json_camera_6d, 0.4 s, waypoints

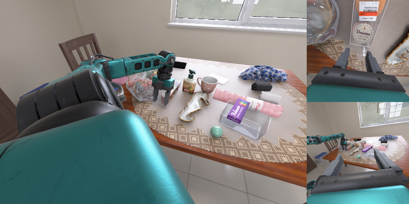R 330 150 97, -9 -57 82, 100 -8 6, 94. L 37 -7 683, -9 86 50, 87 31 -38, 50. Camera 470, 0 -78 -63
{"right": {"position": [0.330, 0.150, 0.097], "rotation": [-0.029, -0.821, -0.571, 0.995, -0.078, 0.061], "gripper": 0.094}, "left": {"position": [0.037, -0.007, 0.683], "rotation": [0.480, -0.401, 0.780, 0.872, 0.311, -0.377], "gripper": 0.050}}

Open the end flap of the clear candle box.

{"right": {"position": [0.330, 0.150, 0.097], "rotation": [-0.029, -0.820, -0.571, 0.995, -0.078, 0.062], "gripper": 0.094}, "left": {"position": [0.037, -0.007, 0.683], "rotation": [0.482, -0.403, 0.778, 0.871, 0.312, -0.378], "gripper": 0.056}}
